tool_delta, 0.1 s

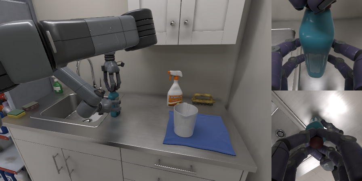R -159 351 863, 0 100 0, 59 0 -81, 0, tips 22 -9 175, 22 8 176, -22 11 176, -22 -12 176. L -161 459 860, 36 38 85, 92 0 -39, 47, tips 22 33 175, 22 -33 175, -22 -34 175, -22 33 175. Camera 548, -2 40 92, 100 4 0

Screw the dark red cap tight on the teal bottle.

R499499500500500544500t500505497i500490496m500490496r500509497 L500500500500500500485t500475492i500535487m500536487r500466487
